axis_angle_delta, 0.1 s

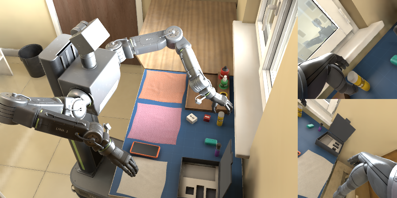R 381 -346 228, 0 0 -100, 100 0 0, 81, tips 13 -10 103, 18 89 104, 3 90 105, -11 90 102, -24 88 86. L 659 170 98, 20 1 -98, -98 -5 -20, 56, tips 13 -5 104, 18 -73 105, 3 -73 105, -11 -74 102, -23 -76 92. Base. Camera 745 -858 1247, -29 62 -72, 92 38 -5

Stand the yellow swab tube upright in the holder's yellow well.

right position: 0.0 0.0 0.0
left position: 0.0 0.0 -3.0; thumb: 0.0 0.0 0.0; index: 0.0 0.0 0.0; middle: 0.0 0.0 0.0; ring: 0.0 0.0 0.0; little: 0.0 0.0 0.0
base: 0.0 0.0 0.0
